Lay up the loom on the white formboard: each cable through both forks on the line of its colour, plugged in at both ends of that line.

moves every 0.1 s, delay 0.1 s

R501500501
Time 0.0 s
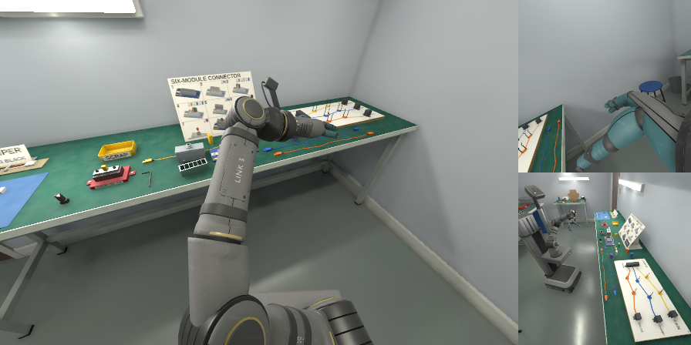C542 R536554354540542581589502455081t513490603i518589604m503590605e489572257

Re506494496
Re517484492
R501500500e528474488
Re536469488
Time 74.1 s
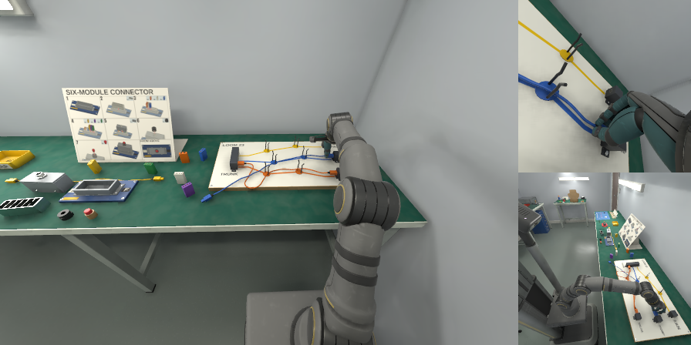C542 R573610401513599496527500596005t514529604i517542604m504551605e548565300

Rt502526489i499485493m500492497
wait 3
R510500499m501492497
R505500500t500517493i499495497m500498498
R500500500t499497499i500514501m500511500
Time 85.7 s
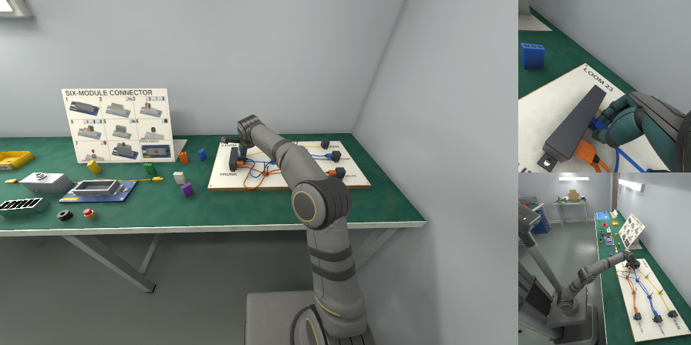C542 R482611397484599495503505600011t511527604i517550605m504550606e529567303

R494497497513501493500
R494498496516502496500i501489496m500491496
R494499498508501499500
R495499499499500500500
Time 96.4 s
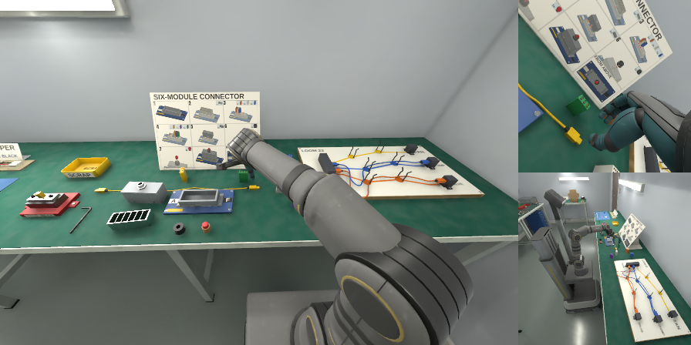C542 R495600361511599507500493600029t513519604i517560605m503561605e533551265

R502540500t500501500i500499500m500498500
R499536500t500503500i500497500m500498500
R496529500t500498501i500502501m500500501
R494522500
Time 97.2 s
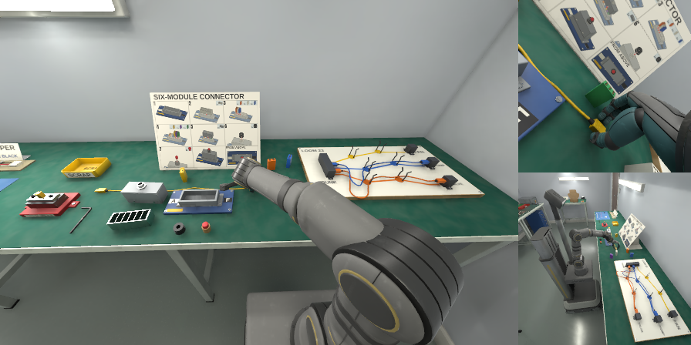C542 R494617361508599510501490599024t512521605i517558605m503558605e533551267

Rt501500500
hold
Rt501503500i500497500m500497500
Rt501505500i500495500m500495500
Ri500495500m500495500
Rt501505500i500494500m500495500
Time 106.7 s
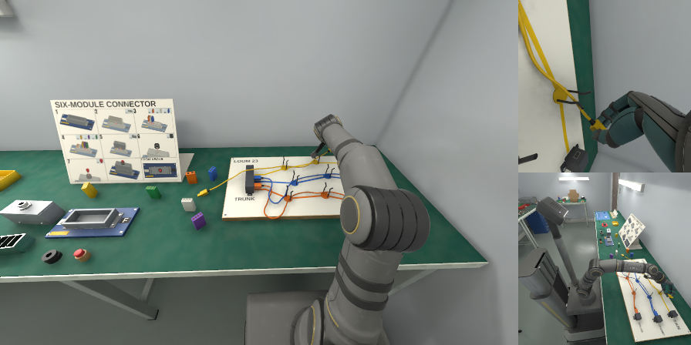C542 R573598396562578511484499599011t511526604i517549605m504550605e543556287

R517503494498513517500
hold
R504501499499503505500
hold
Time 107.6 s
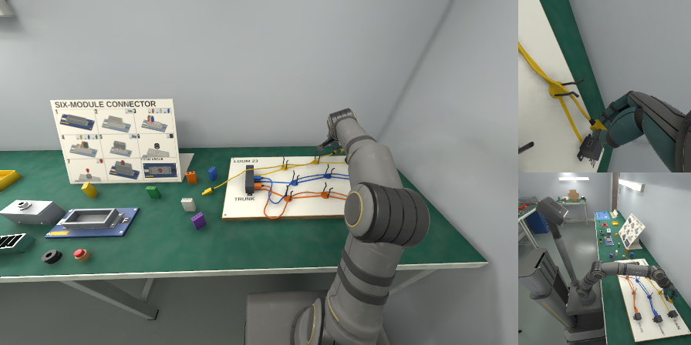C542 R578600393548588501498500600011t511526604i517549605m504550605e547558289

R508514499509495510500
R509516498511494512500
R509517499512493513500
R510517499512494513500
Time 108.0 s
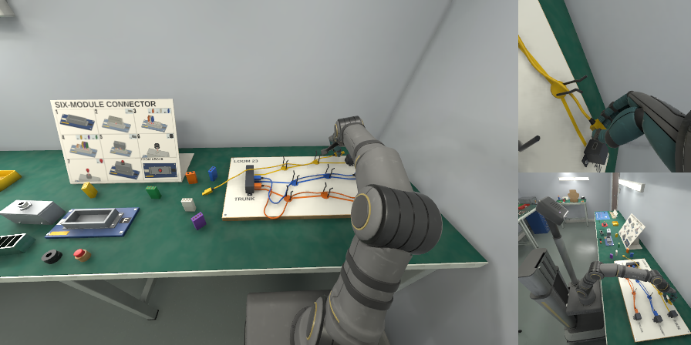C542 R579603394542591508494493600011t512527604i517549605m504550605e548557287

R512514499508496511500
R513512500503498508500
R513509501499500505500
R512506501496500503500
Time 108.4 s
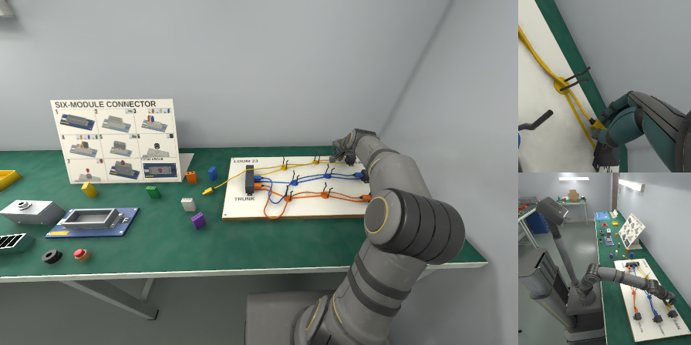C542 R582608394528594521490481598011t512527604i517549605m504550605e553557284

R509503501495501501500
R507502500495501500500
R505502500495501499500
R504502499495501500500
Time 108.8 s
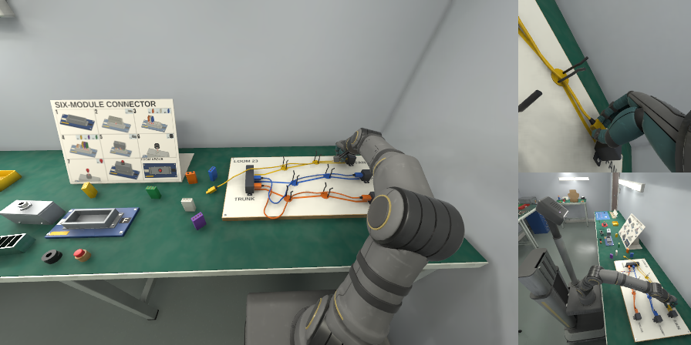C542 R585610394526595517491485598011t512527604i517549605m504550605e555558286

R504501498496502503500t502520492m499493497
R505500498498502507500
R507499498503502511500
R509498498507501513500
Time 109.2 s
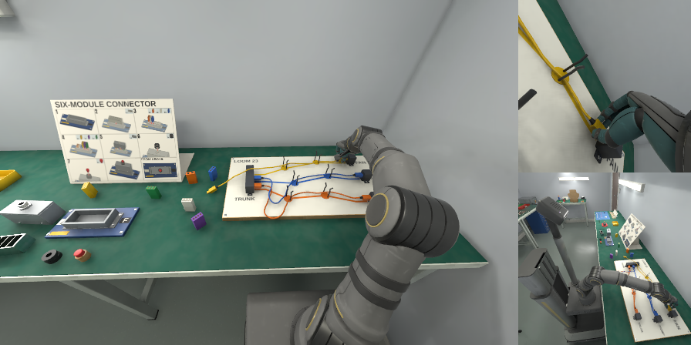C542 R586610393525596512492489599011t512527604i517550605m503551605e556559287

R509496500502500512500
R509497501493500508500
R508498502485499504500t501519493m501493497
R508499502483499501500
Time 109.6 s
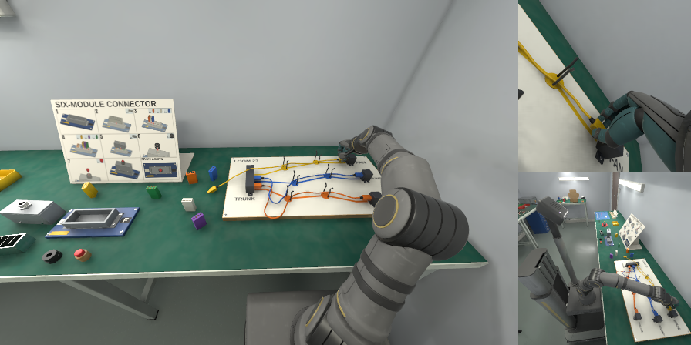C542 R586609394513598515494486599010t513528604i517550606m503551605e559560287

R507500500492500500500
R506500498501500500500
R506500497506501500500
Rt499519493i500485494
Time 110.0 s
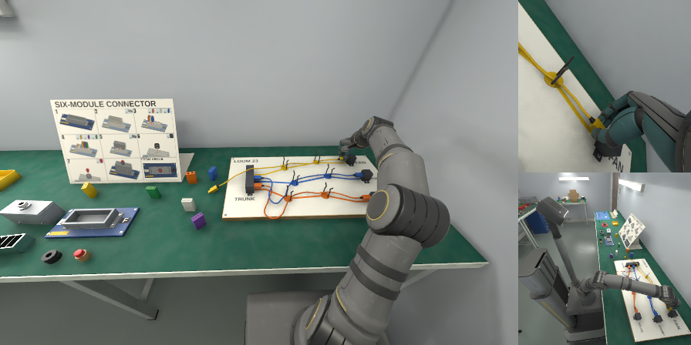C542 R587609394511599504493497600011t513528604i517550606m503551605e560564292

hold
hold
hold
Ri498487495m500492497
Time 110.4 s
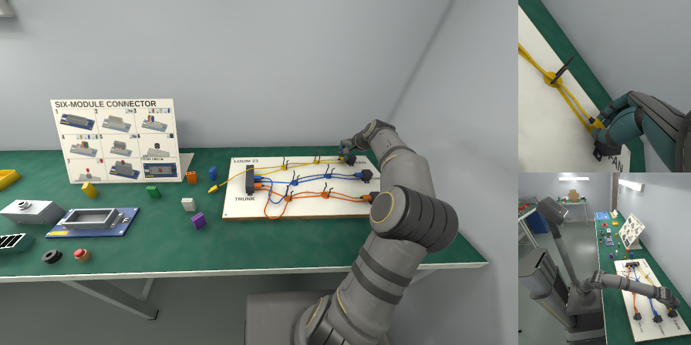C542 R587609393511599508493493599011t513527604i519550606m503551605e560562290

Rt499514495i498490497m500494498
R503500500500500500500t500505499i500496499m500498499
R502500500t500499500i501500500m500501500
R501501500t500499500i501501500
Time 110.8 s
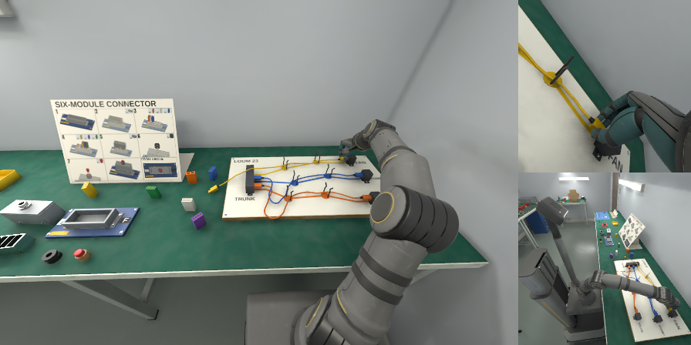C542 R587609393511599508493492599012t513527604i519551606m503552606e560562290

R499501500500501500500t499498500i500501500m500502500
R496501501498506499500t499498500i500502500m500502500
R492500501497513499500t499495500i499506499m500505499
R490500502496518499500t500496500
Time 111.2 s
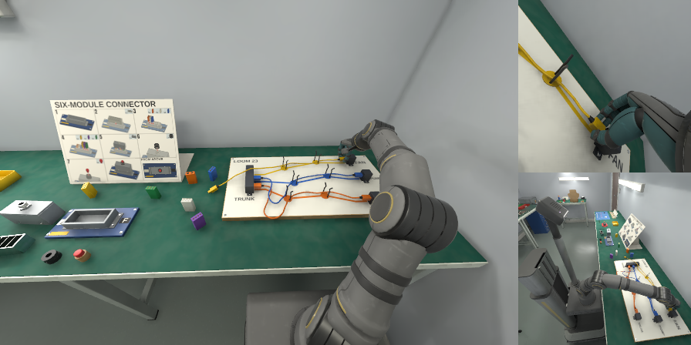C542 R587609394511599507496493600017t513524604i519553606m503554606e560562290

R489500502495521498500
R489499502495522498500i499501500m500501500
R489499502495521498500
R492499501497516498500
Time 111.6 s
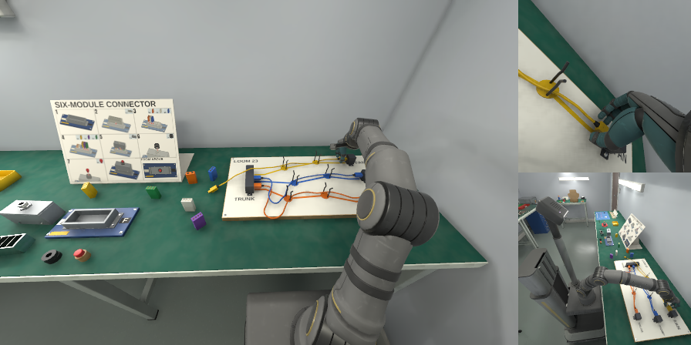C542 R584609394513599500516498599024t513521604i518558605m503558605e554561292

R495499501498510499500
hold
hold
hold
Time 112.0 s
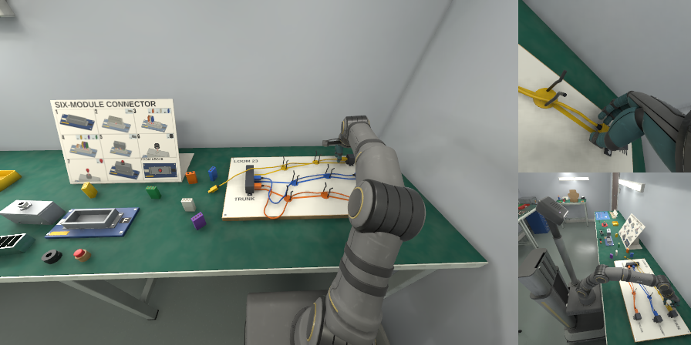C542 R582609394514599496527500596024t513521604i518558605m503558605e551562294

hold
R501501500t500503500i500497500m500498500
R501502500t500505500i500495500m500496500
R502502500i500495500m500496500
R502502500t500504500i500495500m500496500
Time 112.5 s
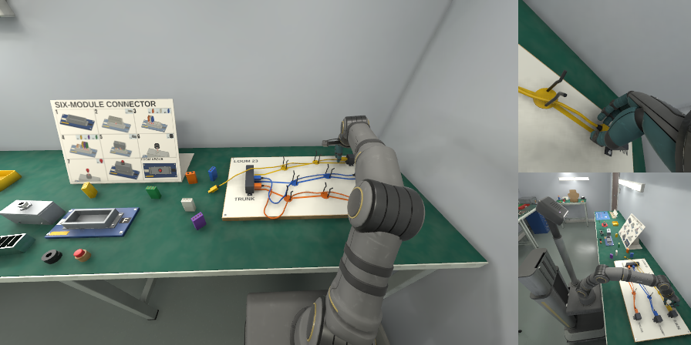C542 R582609394514599496527500596018t513524604i518554605m503556605e551562294

R503501500t500504500i500495500m500496500
R503501500t500504500i500495500m500501500
R504501500t499500500i500494500
R505501500i500494500
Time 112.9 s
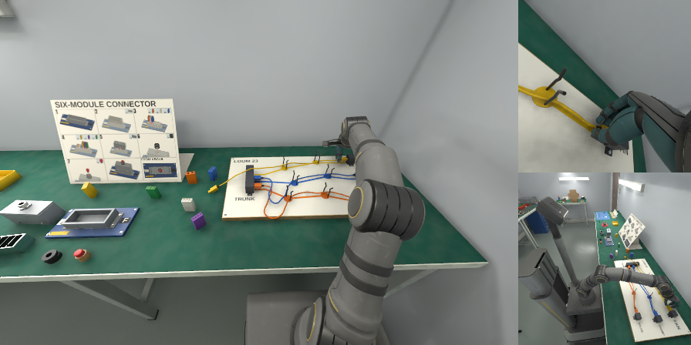C542 R583610394514599496527500596012t513527605i518549606m503554605e551562294

R506500500t500498500i500494500
R508499500t500499500i500494499
R511499500i500493498
R513499499t500511497i499493497m500497499
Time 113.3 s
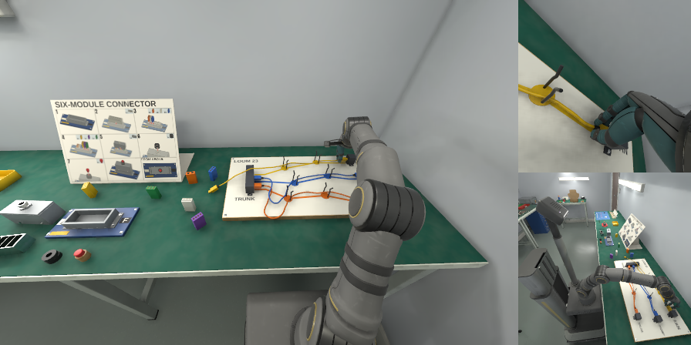C542 R584610394514599496527500596012t513525605i518543606m503555605e552562295

R514499497t501521493i498488494m500494498
R515499496t502529488i497484491m500492497
R515499497i496484492
R515499500
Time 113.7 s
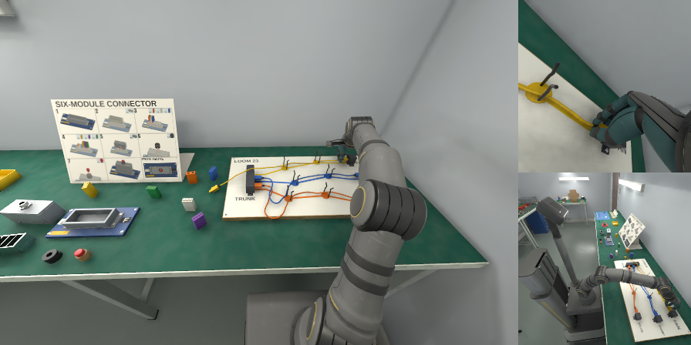C542 R586610394513599496527500596007t516528604i520542605m503553604e553562295

R514500501i496482491m501492497
R514500502t500525488i497480490
hold
hold
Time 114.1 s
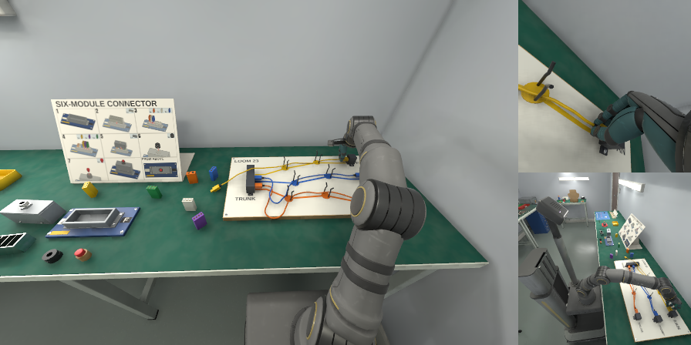C542 R587609395513599496527501596006t516528604i519542605m504552604e554563296

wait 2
R509500500
R505500500t499518494i499493497m500500499
R500500500t498497499i501514501m499512501
R496497500t498482500i500529501m499518501
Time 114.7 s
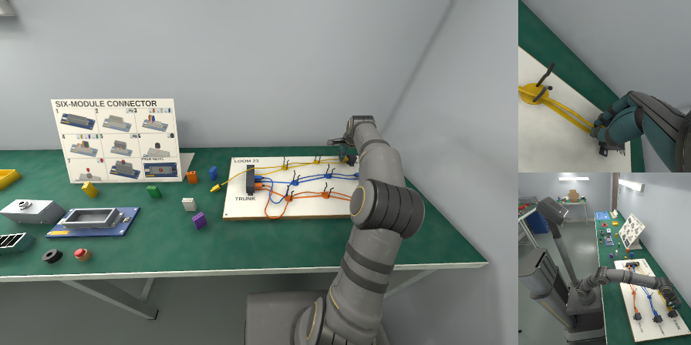C542 R587609395513599496527501596007t515527605i518541605m504551604e554563296

R492479499500498501500t497479500i499529500m500518501
R485459498500494505500t497480499i498523498
R473447494500489511500t499492499i499508498
R461448489501486517500t500499500i500502500
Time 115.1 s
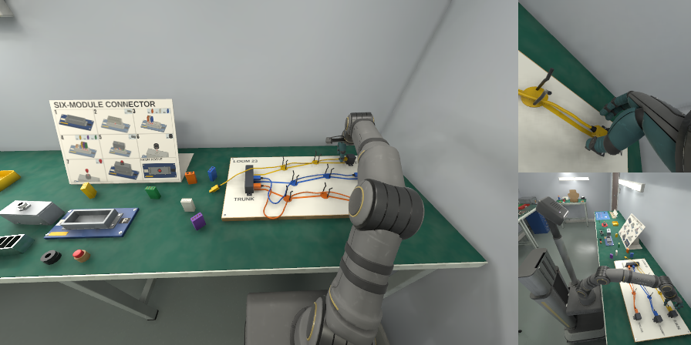C542 R585607395513599496527501596045t513511605i518568606m503569605e552563295

R445462484502483524500
R433477481503482528500e503487476
R424489479503482531500i500499500
R420496478503482533500
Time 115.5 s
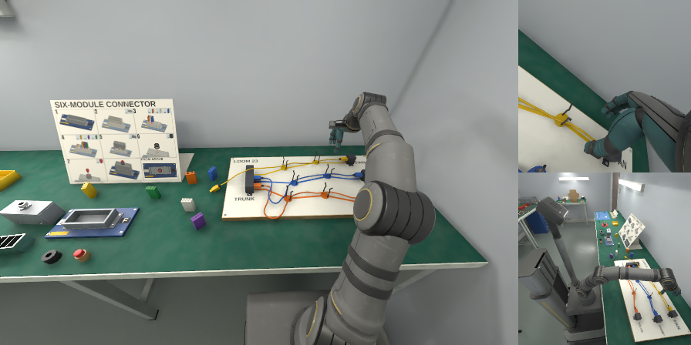C542 R570593391493600498510503599052t513507604i518572605m504572605e553561292

R419499478503482533500
R419501478503482533500
R419502479503482531500
R419503479503482528500
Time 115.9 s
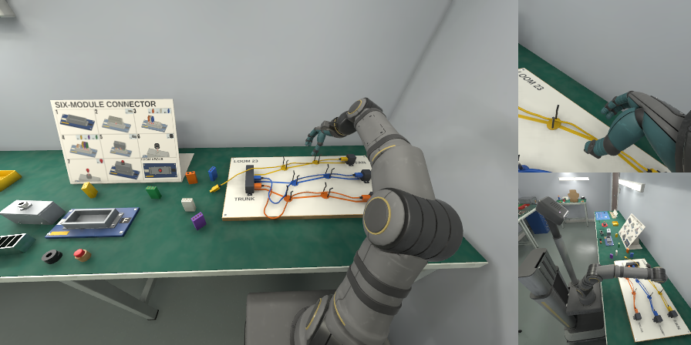C542 R545591385462593497491499600052t513507605i518571605m504572605e552557284

R419503480502483524500
R420503480502483520500
R420504480501483515500
R420504480500483508500
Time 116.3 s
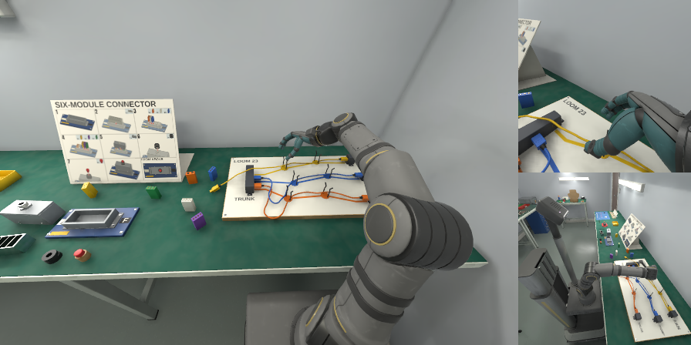C542 R520592379440580491475492596052t513507605i518571605m504572605e550555281

R419505480500484500500
R420505480500484493500
R422508481500484488500
R424512482501485485500
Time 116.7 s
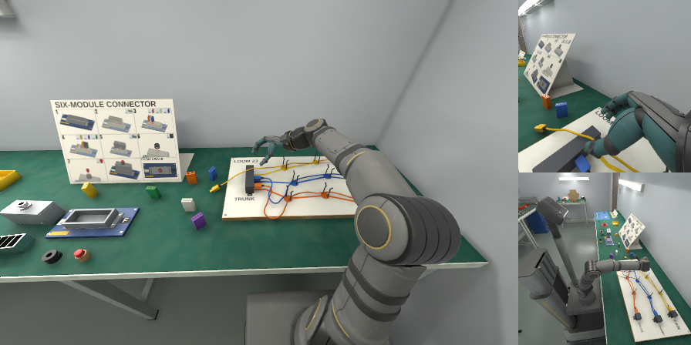C542 R496593373439577481459490591052t513507605i518571605m504572605e546555282

R429518483501486485500
R436522485501487486500
R454518489501490490500
R473511493
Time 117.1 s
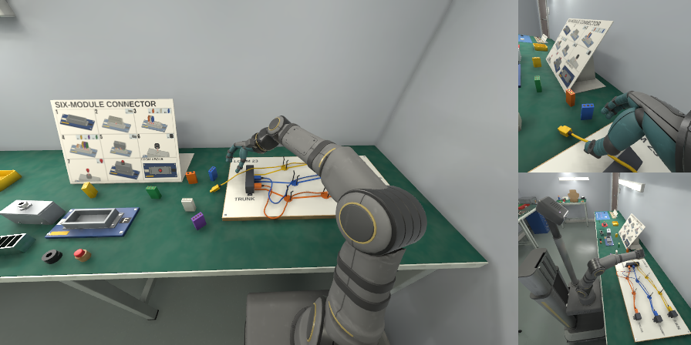C542 R475598367455585473444497583052t513507605i518571605m504572605e542556287

hold
hold
hold
hold
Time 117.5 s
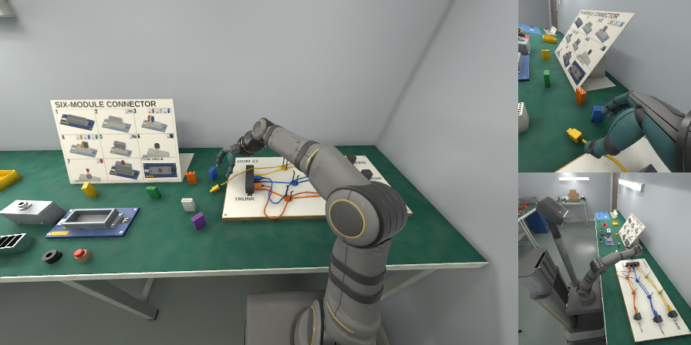C542 R468601366461588471440500580052t513507605i518571605m504572605e540558290

R493502494507505487500t500503500i500497500m500497500
R485504488514509475500t500508500i500491500m500492500
R479508482520513465500t500504500i500494500m500494500
R478511482523514463500t500508500i500495500m500498500
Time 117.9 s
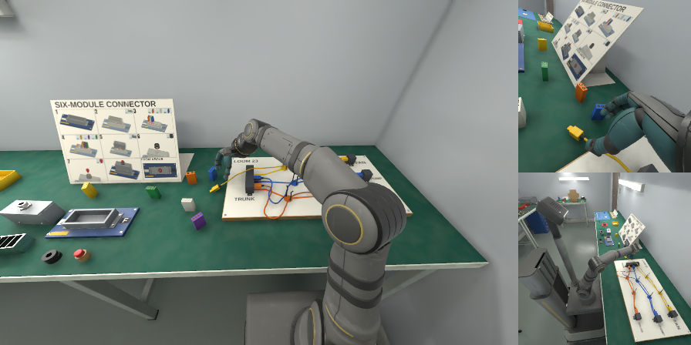C542 R467602365469592476443502582046t513510605i518568605m504568605e537556287

R481515485523513464500t500501500m500499500
R483518488522512467500t500504500i500495500m500495500
R487520491518510473500t500504500
R491521495515508480500m500495500
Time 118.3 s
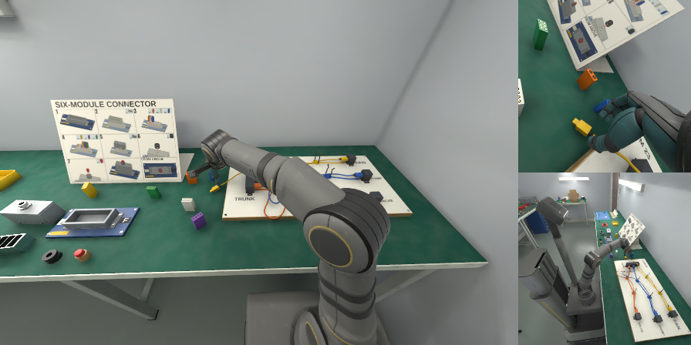C542 R462608360508600501456503590034t513516605i518561605m504563605e528555282

R495521497t501510498i500494499m500497499
R498520499t500501500i500499500m500499500
R500517500502501497500i500501500
R501513500
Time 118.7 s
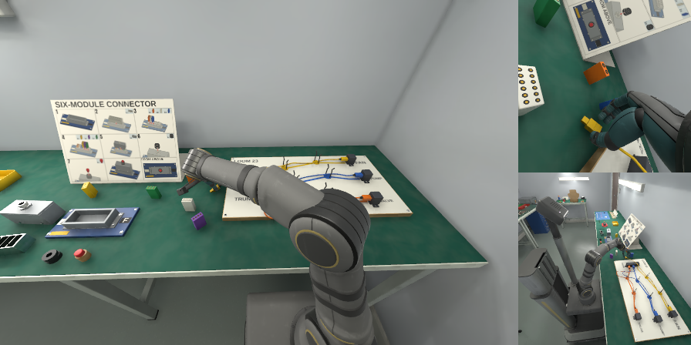C542 R460613359521597510461499592023t513522604i518557605m504559605e524556282

hold
hold
hold
hold
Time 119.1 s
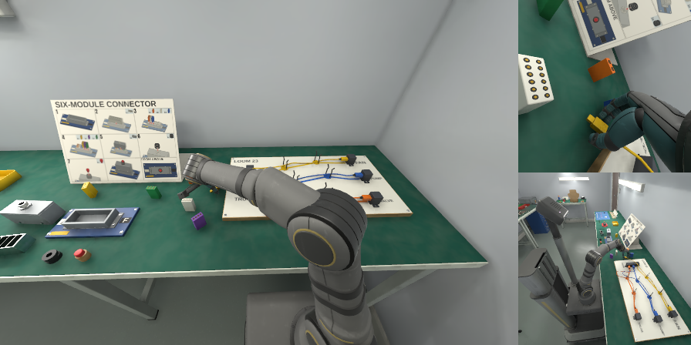C542 R460617359522597510462499592028t513519605i518559605m504560605e523556283

hold
Rt500506500i500496500m500495500
hold
Ri500496500m500495500
Rt500505500i500496500m500495500
Rt500505500i500496500m500495500
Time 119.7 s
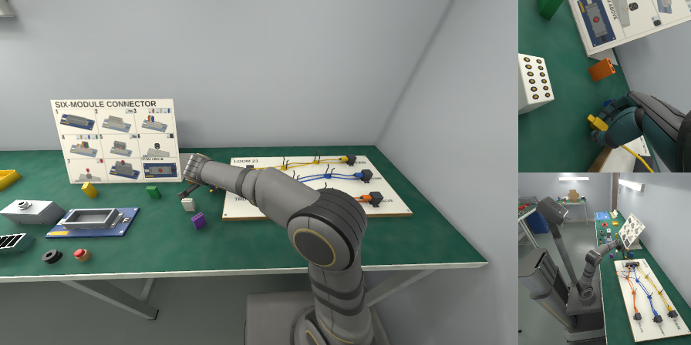C542 R460617359522597510462499592019t513524605i518556605m504555605e523556283

Rt500505500i500496500m500495500
Rt500500499i500495500m499500500
Rt500506498i500498499m500498499
Rt501514496i500494498m500496498
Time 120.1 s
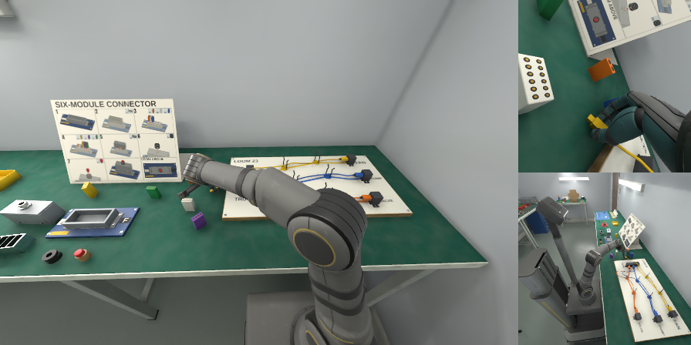C542 R460616359522597510462499592013t513526605i518552606m504552606e523556283

Rt502521492i499490496m500493497
Rt502521492i499488496
Ri499487495m500492496
hold
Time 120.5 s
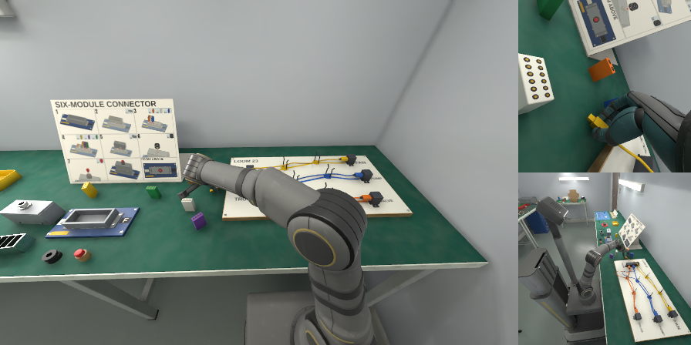C542 R460617359522597510462499592011t513529604i517552605m503552605e523556283

Rm501492497
hold
hold
R507490502499505509500
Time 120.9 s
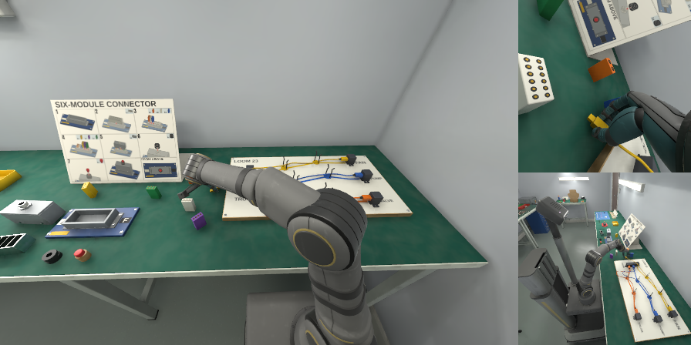C542 R460617359522597510462499592011t513529604i517552605m503551605e523556283

R513480503499509518500
R519472503498514525500
R523469503498516529500
R526471504498517530500
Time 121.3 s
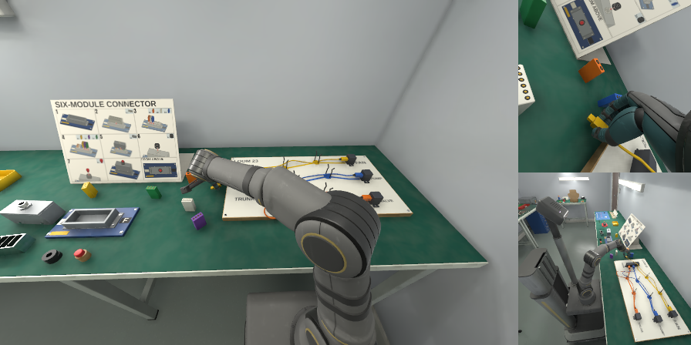C542 R462613359510599508468495595011t513529604i517552605m504551605e526555280

R529475504498517530500
R533480505498517531500
R536484505497517530500
R538488505497517531500
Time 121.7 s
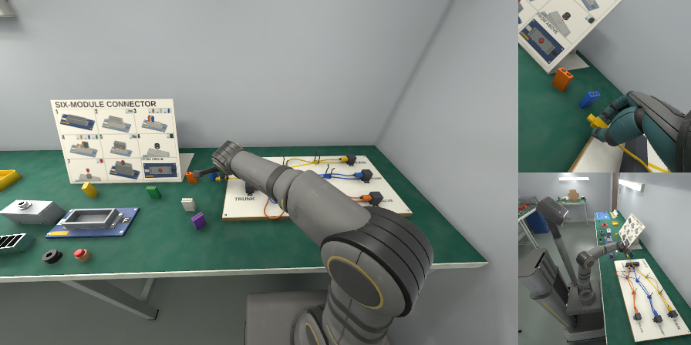C542 R469605360481598507487491599010t513529604i517552605m504551605e532552270

R540490506497517530500
R544492508498518530500t501519493
R548493510498517529500
R552495514497515525500
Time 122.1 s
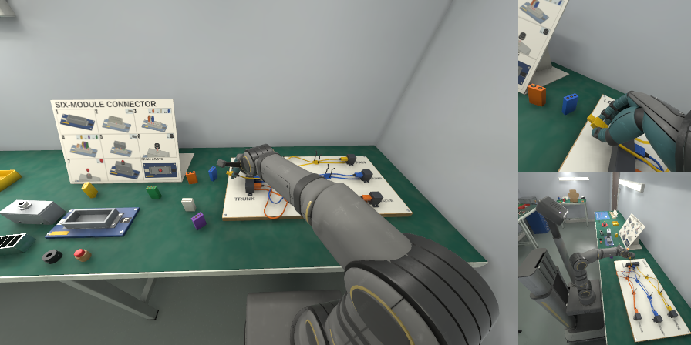C542 R479601362453588510507492599011t513529604i517552605m504551605e535551261

R554498517497512519500
R551502522497507509500
R548505524497502500500
R544507527497497493500
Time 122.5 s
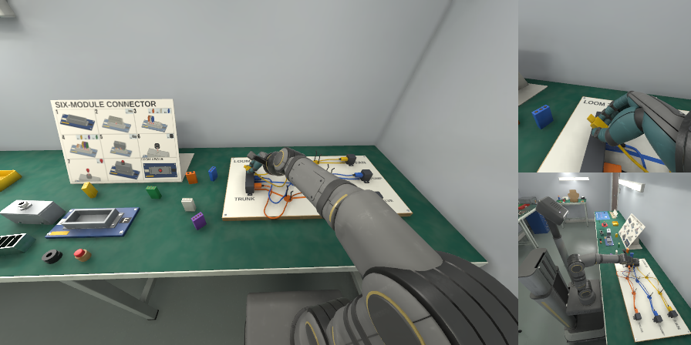C542 R492600365437577515521498598011t513528604i517552605m504551605e538551258

R541508527497495489500
R530506520497496490500
R518504512
hold
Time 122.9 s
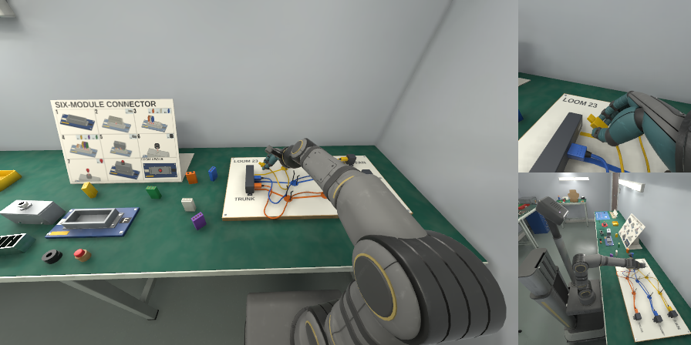C542 R505602373442580512519500598011t513528604i517552605m504551605e538551266

hold
hold
hold
R498503502498496495500
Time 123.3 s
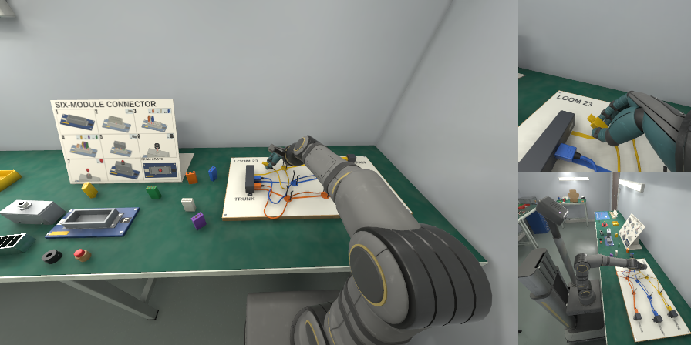C542 R509603375445583510518500598011t513528604i517552605m504551605e537551267

R495506503496493491500t500519493
R492509504494490486500
R490510505493489484500
R490511505493489483500
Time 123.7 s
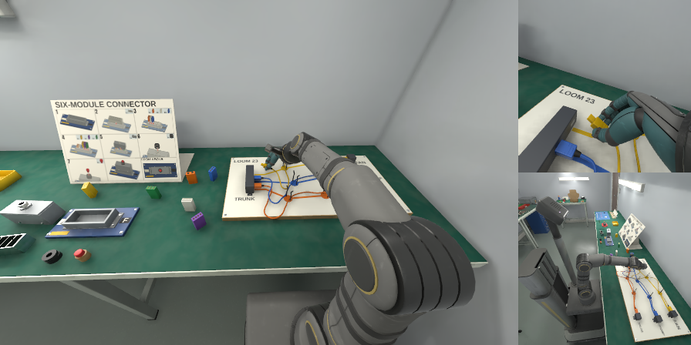C542 R507605375452588503512503599011t513528604i517552605m504551605e537551270

R490511504493490483500
R489511503496493486500
R488510501499496489500
R487508500502498494500
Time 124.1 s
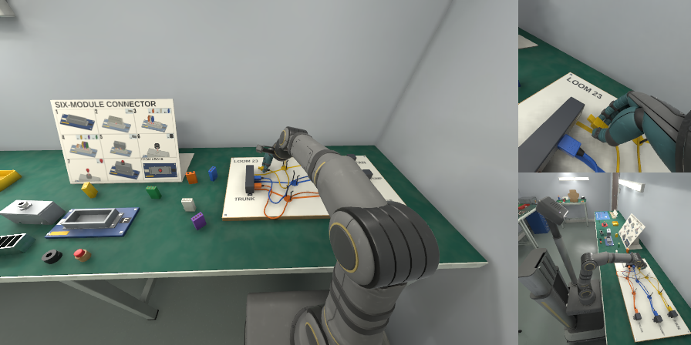C542 R505608376467594493503508600011t512528604i517552605m504551605e535552276

R489505499504500497500
R491503499505500499500
R493501498505501499500
R495501498505501499500
